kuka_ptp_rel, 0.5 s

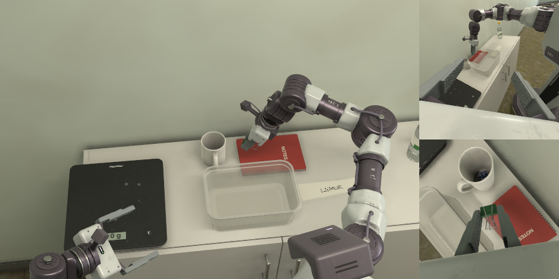R joints 102 72 -93 92 -73 3 -87, 552 -452 117, 40 14 -91, 31 -95 0, 31. L joints 95 52 -61 100 -52 53 -128, 466 83 381, -17 -93 -32, -86 30 -41, 104. Torso joints 629. Camera -62 480 1485, 40 -49 -77, -78 -63 -1

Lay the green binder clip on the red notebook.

R: PTP_REL {A1 -6.32, A2 8.82, A3 -1.28, A4 -6.86, A5 6.53, A6 0.52, A7 -8.22}
R: GRIP(0.3)
L: PTP_REL {A1 0.01, A2 -0.02, A3 -0.06, A4 -0.10, A5 -0.02, A6 0.04, A7 -0.08}
